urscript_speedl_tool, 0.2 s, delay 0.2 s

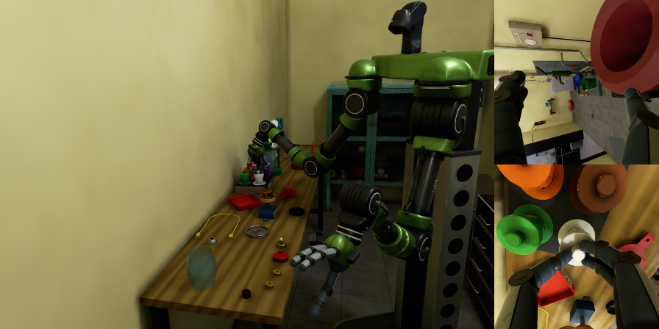R 30 568 1834, 5 100 0, 99 -5 12, 9, tips 0 -14 144, 12 12 146, -12 13 146. L 105 459 644, -71 33 -62, 25 94 22, 126, tips 0 75 145, 12 -74 147, -12 -74 147. Base. Camera 690, -1 28 96, 100 5 0

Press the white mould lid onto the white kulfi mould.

speedl(in_tool([-0.001, 0.002, -0.001, 0.00, 0.00, 0.00]), a=5) # right
rq_move(206) # right
set_thumb([0.000, -0.019, 0.005]) # right
set_index([0.000, 0.029, 0.000]) # right
set_middle([0.000, 0.022, 0.000]) # right
speedl(in_tool([-0.001, -0.001, -0.002, 0.00, 0.00, 0.00]), a=5) # left
rq_move(0) # left
set_thumb([0.000, 0.000, 0.000]) # left
set_index([0.000, 0.000, 0.000]) # left
set_middle([0.000, 0.000, 0.000]) # left
set_base([0.000, 0.000, 0.00])
